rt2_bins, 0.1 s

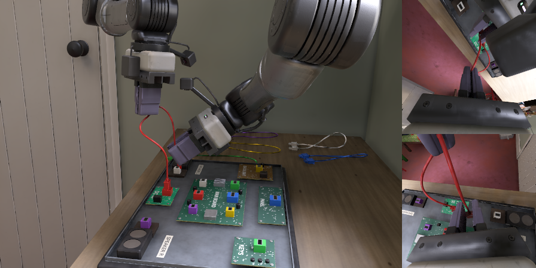R -13 82 98, -66 48 -58, 56 82 4, 16. L -69 103 193, -9 1 -100, -11 -99 0, 2. Base. Camera -476 -478 344, 66 70 -27, 73 -68 1

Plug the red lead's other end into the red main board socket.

0 129 119 128 131 134 123 255 127 124 123 128 128 128 254 128 128 128
